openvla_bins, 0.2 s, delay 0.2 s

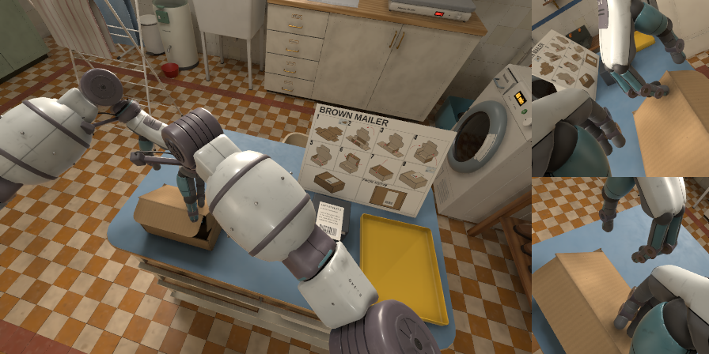R -184 78 630, -5 90 44, -21 -44 87, 42, tips 21 27 153, 30 90 155, 6 89 155. L -281 -32 721, -5 66 75, -100 -8 0, 60, tips 22 -18 153, 30 -98 155, 6 -98 154. Base. Camera 730, 5 -61 -79

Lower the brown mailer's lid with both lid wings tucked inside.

128 128 128 133 129 133 90 128 128 128 128 128 128 128 128 128 155 141 148 122 132 133 130 128 128 128 128 128 128 128 128 128 128 128 128
